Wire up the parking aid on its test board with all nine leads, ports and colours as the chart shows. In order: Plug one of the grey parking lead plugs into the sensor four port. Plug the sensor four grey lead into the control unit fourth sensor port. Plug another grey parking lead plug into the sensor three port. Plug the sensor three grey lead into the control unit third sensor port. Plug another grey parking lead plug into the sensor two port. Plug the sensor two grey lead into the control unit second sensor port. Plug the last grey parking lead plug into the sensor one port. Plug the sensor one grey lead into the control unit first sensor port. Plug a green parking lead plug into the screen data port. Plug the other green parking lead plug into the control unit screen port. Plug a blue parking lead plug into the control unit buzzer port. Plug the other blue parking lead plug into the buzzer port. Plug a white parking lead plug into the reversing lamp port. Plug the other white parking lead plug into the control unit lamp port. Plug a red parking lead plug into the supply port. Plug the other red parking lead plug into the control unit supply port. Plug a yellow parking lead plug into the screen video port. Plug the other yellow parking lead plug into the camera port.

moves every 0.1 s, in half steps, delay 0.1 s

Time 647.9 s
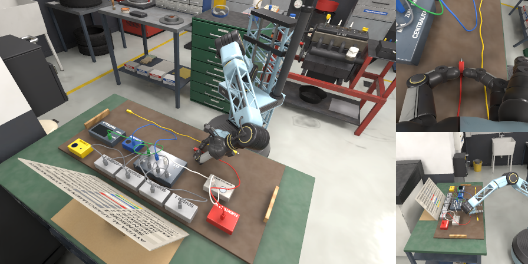C543 R512666402439569539542486590005t500484657i530613666m500512660r470616664e542589487

R500480498i500492505r500492506
R502474498i500492505
R502468498t500513492i500493504m500478486r500497502
R502468498t500510495i500492504m500483490r500497502e501494504
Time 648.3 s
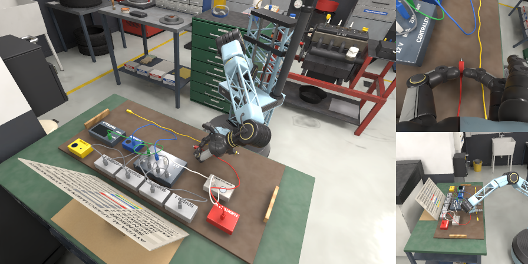C543 R512661402439569538542487590005t500484657i530604672m500512660r470608670e543587488

R502474498t500506497i500492504m500488494r500497502
R502484500r500499501
R500490500i500495502
Ri500497501r500501499
